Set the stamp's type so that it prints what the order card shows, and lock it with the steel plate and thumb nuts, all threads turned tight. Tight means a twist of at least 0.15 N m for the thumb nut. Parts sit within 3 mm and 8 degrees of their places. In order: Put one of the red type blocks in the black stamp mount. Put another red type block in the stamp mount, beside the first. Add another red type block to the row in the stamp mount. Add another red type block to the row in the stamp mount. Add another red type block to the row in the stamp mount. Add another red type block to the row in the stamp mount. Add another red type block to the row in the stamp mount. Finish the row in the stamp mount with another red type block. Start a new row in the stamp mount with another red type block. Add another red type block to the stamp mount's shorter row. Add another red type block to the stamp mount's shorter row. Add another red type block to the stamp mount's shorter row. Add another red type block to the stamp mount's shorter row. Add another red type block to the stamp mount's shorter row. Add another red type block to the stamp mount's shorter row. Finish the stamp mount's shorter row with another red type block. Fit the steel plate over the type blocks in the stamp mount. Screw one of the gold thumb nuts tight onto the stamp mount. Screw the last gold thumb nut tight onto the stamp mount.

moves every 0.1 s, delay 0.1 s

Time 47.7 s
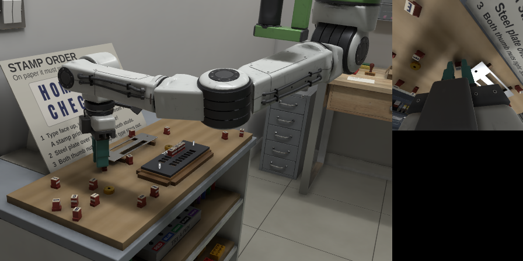C520 R447612476500600500454500589021e515551429

hold
R500500500499500500479
hold
R500499500500500500500
hold
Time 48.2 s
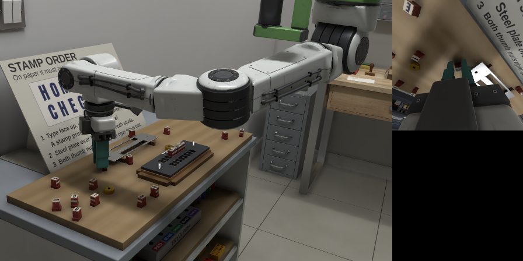C520 R447613476500600500454500589014e515551430

hold
hold
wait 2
R501488500
R502477501500499500500
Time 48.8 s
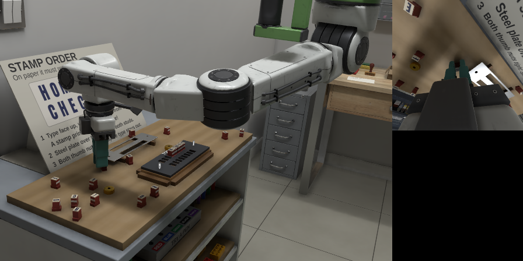C520 R447612476500600500454500589013e515551429

R509472503500496500500
R519475506500492500500e507488490
R532482509500486500500e513492485
R542490512500481499500
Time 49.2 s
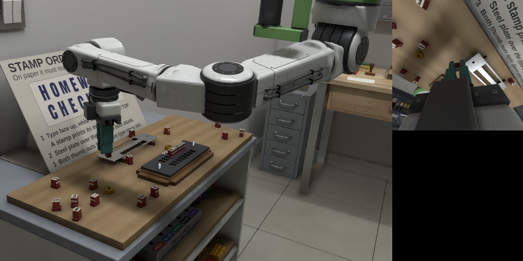C520 R451602477499600500449500586013e516547427

R547496513500479499500
R548498514500479499500
R548500514501478500500
R546501514501479499500e515509491
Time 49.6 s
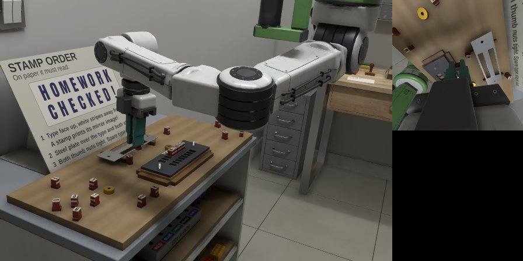C520 R472599483499600500424500565013e525550419

R537503511500483499500e511506493
R525505508500489499500
R513503504500494499500
hold
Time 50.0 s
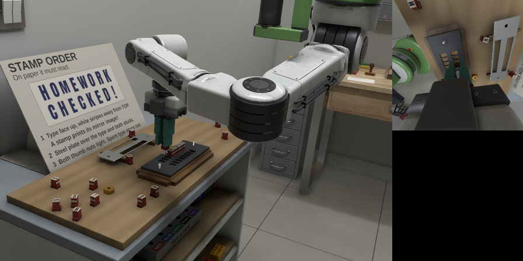C520 R486601487500600500412500547013e529552417

R501500501
hold
R500501500
R500506500
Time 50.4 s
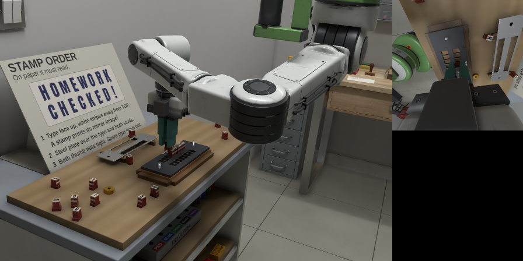C520 R486601487500600500411500546013e529552417

R500511500
R501513501
R501512500
R500509500
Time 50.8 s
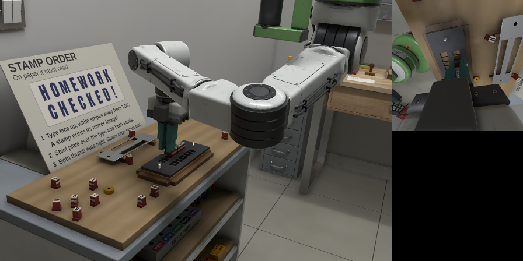C520 R486605487500600500411501546013e529555417

R499507500
R500504501
hold
hold
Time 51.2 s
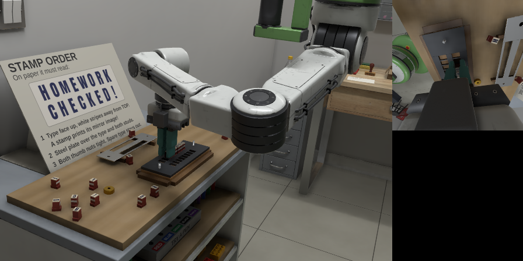C520 R486608487500600499411500546013e530557417

R500500500501500500510
R500500500501500500508
hold
hold
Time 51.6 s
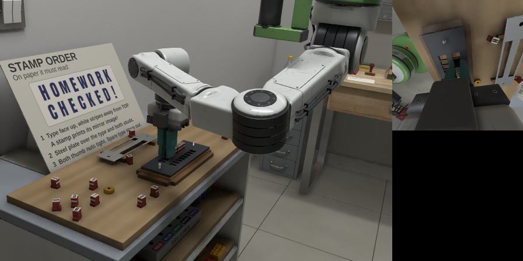C520 R486608487500600500411500546013e530557417

hold
hold
hold
hold
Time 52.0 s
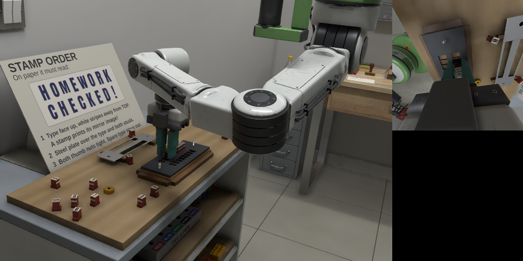C520 R486608487500600500411500546021e530557417

R501495500
R501487500
R497485495500503500500
R492492486500508500500e504489494
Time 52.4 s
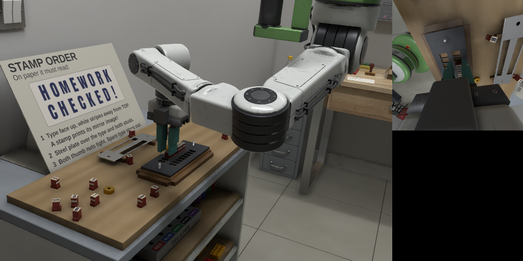C520 R486605487500600500411500546021e530556417

R485498472500515500500e510490491
R478500459500522501500e515489488
R473499450500527501500e516490488
R472499448500529500500e512488490
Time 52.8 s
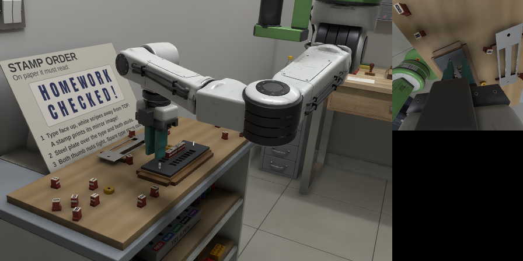C520 R477604471500600500430500571021e535550412

R472500448500529500500e508489493
R472500448500529501500e506491495
R472499448499529501500e501491498
R472499448499529501500e496493501
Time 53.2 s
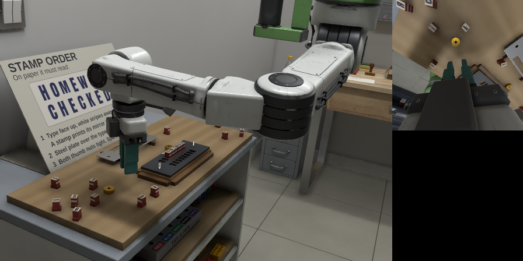C520 R466604451500600501461499592021e537547410

R471500448500529500500e493493503
R471500448500529500500e490491505
R475502455499525501500
R482505466499519501500
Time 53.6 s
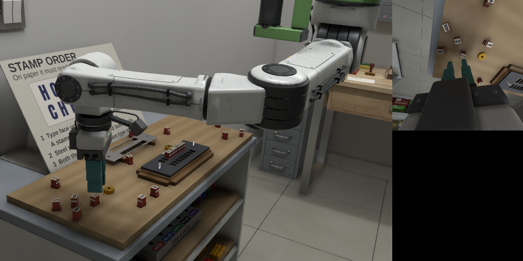C520 R452604427501600501505499600021e533543412

R489506480499512501500
R495504492
hold
hold
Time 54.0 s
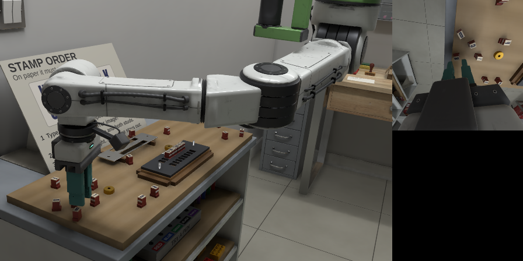C520 R449606422500600500516500599021e531544413

R500500500500500500500
R500499500
hold
hold
R500508500500501500500
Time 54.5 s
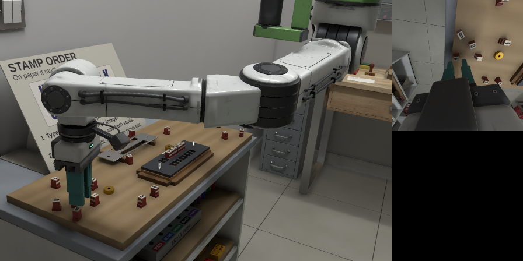C520 R449606422500600500516500599021e531544413

R500516499500502500500
R500517499
R500512500
R500507500
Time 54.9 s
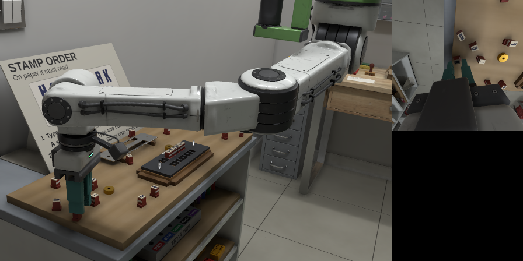C520 R449611422500600500517500598021e531547414

hold
hold
R500500500500500500479
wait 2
R501499500
hold
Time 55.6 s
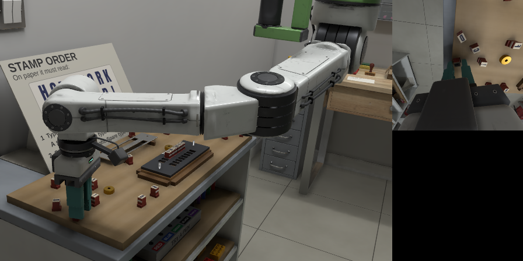C520 R449613422500600500517500598021e531548414

hold
hold
hold
hold
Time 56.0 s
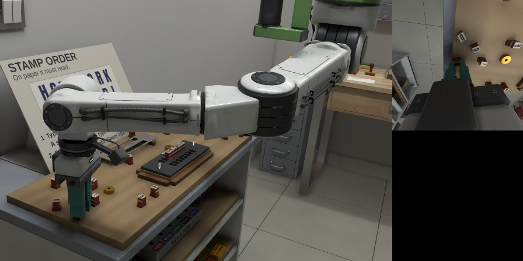C520 R449613422500600500517500598013e531548414

hold
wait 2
R500488500
R501477502500501500500
R505472509500508500500e504484495
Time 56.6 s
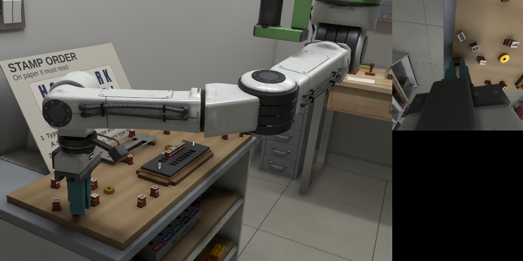C520 R449608422500600500518500598013e531546414

R510475520500517500500e508483493
R518482533500528500500
R524490544500537500500
R527496550500542499500
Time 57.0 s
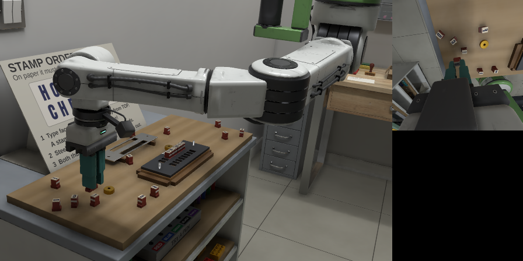C520 R455600432499600500547501588013e534541411

R527499550500543499500e505499497
R527500550501543499500e502500499
R528500550501543499500
R527500550501543500500e495500503
